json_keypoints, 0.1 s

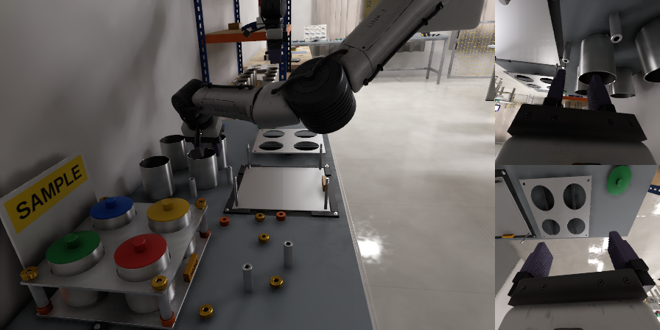R 331 -338 325, 0 0 -100, 0 -100 0, 94. L 545 93 148, -10 -43 -90, 97 -22 0, 39. Base. Camera 421 908 471, 3 -91 -42, -100 0 -5
{"right": {"points": [331.1, -337.8, 445.1, 331.2, -280.8, 325.2, 331.1, -394.8, 325.1]}, "left": {"points": [557.2, 145.1, 255.1, 574.1, 86.7, 147.6, 516.6, 99.9, 147.5]}, "base": [0.0, 0.0, 0.000]}

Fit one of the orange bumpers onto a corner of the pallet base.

{"right": {"points": [330.9, -337.7, 445.1, 331.0, -280.8, 325.1, 330.9, -394.8, 325.2]}, "left": {"points": [554.3, 194.6, 205.2, 597.1, 133.2, 106.8, 539.1, 121.8, 106.5]}, "base": [-0.1, -0.3, 0.000]}
